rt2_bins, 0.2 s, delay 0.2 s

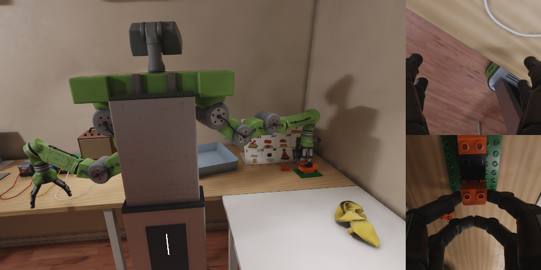R 306 -730 88, -2 11 -99, -100 -5 1, 24, tips 18 -19 146, 18 21 146, -18 5 140, -18 -4 140. L 155 567 65, 0 0 -100, 51 -86 0, 126, tips 18 74 147, 18 -74 147, -18 -74 147, -18 74 147. Base. Camera -812 -100 673, 94 -6 -33, -8 -100 -4

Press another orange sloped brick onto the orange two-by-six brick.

0 128 128 123 128 127 127 236 128 128 128 128 128 128 128 128 128 128 128 128 128 128 128 128 128 128 0 128 128 128 128 128 128 128 128 128 128 128 128 128 128 128
